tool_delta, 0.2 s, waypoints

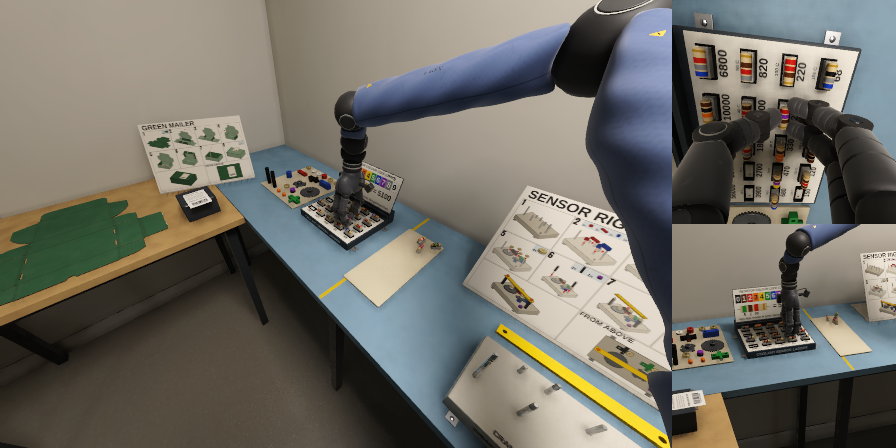R 42 483 647, -3 100 -4, -73 -5 -68, 4, tips 0 -14 175, 15 13 178, -15 12 177. Camera 540, 0 62 78, 100 0 0

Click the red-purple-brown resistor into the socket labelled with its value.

R500500509500500500496t500522489i500483492m500483493
